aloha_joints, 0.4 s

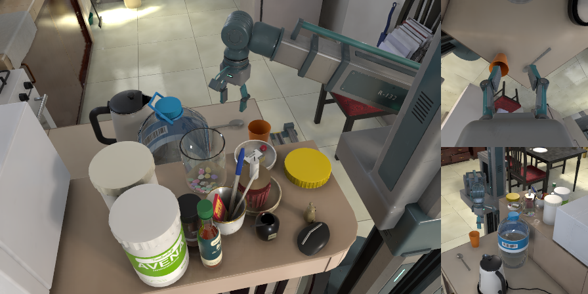R joints -68 107 54 54 -1 -103 110, 265 515 237, 5 5 -100, 68 73 7, 54. Torso joints 688. Base. Camera -482 649 842, 69 -8 -72, -16 -99 -4
[-1.185, 1.867, 0.054, 0.054, -0.025, -1.804, 1.923, 0.56, 0.688, 0.000, 0.000, 0.000]

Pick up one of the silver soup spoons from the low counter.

[-1.101, 1.768, 0.084, 0.084, -0.009, -1.754, 2.175, 0.54, 0.688, 0.000, 0.000, 0.000]
